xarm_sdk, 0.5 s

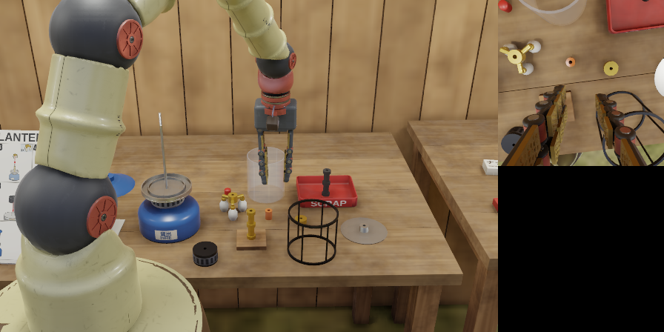R 597 -276 154, 1 -1 -100, -4 -100 1, 36. Base. Camera -600 -268 825, 88 4 -48, 4 -100 -1
arm.set_servo_cartesian([596.9, -276.1, 153.5, 179.5, -0.8, -2.3])
arm.set_gripper_position(234)
base.move(0.0, 0.0, 0.0)

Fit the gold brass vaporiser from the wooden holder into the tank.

arm.set_servo_cartesian([535.7, -217.8, 136.1, 179.9, -0.4, -2.3])
